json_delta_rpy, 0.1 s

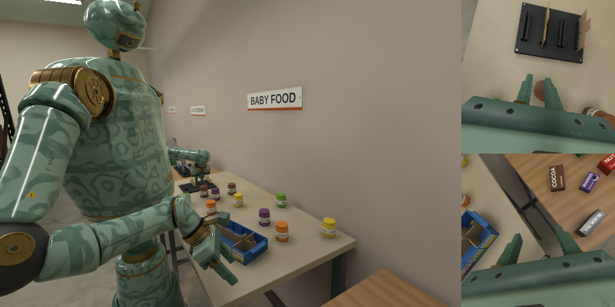R 338 -234 977, 58 2 -82, 2 -100 -1, 64. L 164 536 956, -21 52 -83, 93 36 -1, 22. Base. Camera 346 -719 1388, 2 98 -21, 100 -3 -5

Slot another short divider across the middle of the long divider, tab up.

{"left": {"position": {"x": -9.5, "y": 22.4, "z": 0.0}, "rotation": {"roll": 0.2, "pitch": -0.1, "yaw": 0.9}}}
